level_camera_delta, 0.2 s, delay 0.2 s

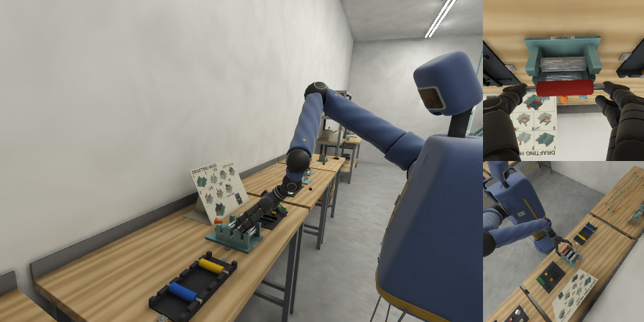R 64 480 1000, -57 77 29, -53 -7 -84, 131, tips 0 -77 177, 15 79 177, -15 74 179. Base. Camera 1455, 1 21 98, 100 -5 0

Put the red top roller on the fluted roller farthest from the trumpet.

R501501501500500500485t500515502i500476503m500500500 B500500500
